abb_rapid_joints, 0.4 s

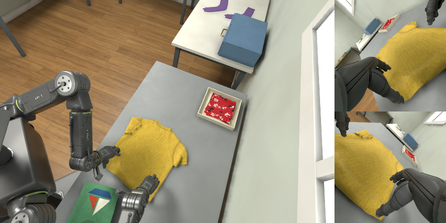R joints 105 81 -112 130 71 -48 27, 438 -255 880, 1 0 -100, 88 48 1, 79, tips 13 -5 104, 18 85 105, 4 87 105, -11 86 102, -24 85 87. L joints 121 -9 -114 121 81 -81 147, 348 -68 880, 1 0 -100, -95 -32 -1, 76, tips 12 3 105, 17 -83 106, 3 -87 105, -11 -86 102, -24 -85 87. Torso joints 626. Base. Camera 353 -408 1797, 34 42 -84, 86 -50 10
T_ROB_R: MoveAbsJ [105.2,81.1,-112.5,130.1,70.6,-48.4,27.2], vmax, fine, tool0;
T_ROB_R: g_MoveTo 78.6;
T_ROB_R: Set_thumb [12.6,-5.2,104.5];
T_ROB_R: Set_index [17.9,84.9,105.3];
T_ROB_R: Set_middle [3.5,87.0,105.4];
T_ROB_R: Set_ring [-10.9,85.5,102.5];
T_ROB_R: Set_little [-23.8,85.0,87.4];
T_ROB_L: MoveAbsJ [121.4,-9.2,-113.8,120.7,81.4,-80.9,146.5], vmax, fine, tool0;
T_ROB_L: g_MoveTo 75.7;
T_ROB_L: Set_thumb [12.4,3.2,105.2];
T_ROB_L: Set_index [17.5,-82.8,106.2];
T_ROB_L: Set_middle [3.2,-87.4,105.5];
T_ROB_L: Set_ring [-10.9,-85.8,101.8];
T_ROB_L: Set_little [-23.8,-85.0,87.3];
Set_torso [626.4];
Set_base [0.0,0.0,0.0];

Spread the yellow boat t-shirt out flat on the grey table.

T_ROB_R: MoveAbsJ [105.4,81.1,-112.3,130.2,71.0,-48.7,27.1], vmax, fine, tool0;
T_ROB_R: g_MoveTo 80.6;
T_ROB_R: Set_thumb [12.6,-7.4,103.9];
T_ROB_R: Set_index [17.9,85.3,105.1];
T_ROB_R: Set_middle [3.5,86.0,105.5];
T_ROB_R: Set_ring [-10.9,85.7,102.4];
T_ROB_R: Set_little [-23.7,85.4,87.6];
T_ROB_L: MoveAbsJ [121.7,-9.2,-113.6,120.7,81.8,-80.9,146.3], vmax, fine, tool0;
T_ROB_L: g_MoveTo 80.4;
T_ROB_L: Set_thumb [12.5,7.5,103.7];
T_ROB_L: Set_index [17.5,-85.8,105.2];
T_ROB_L: Set_middle [3.2,-85.4,105.5];
T_ROB_L: Set_ring [-10.9,-86.1,101.7];
T_ROB_L: Set_little [-22.8,-85.0,87.3];
Set_base [0.0,0.2,0.0];
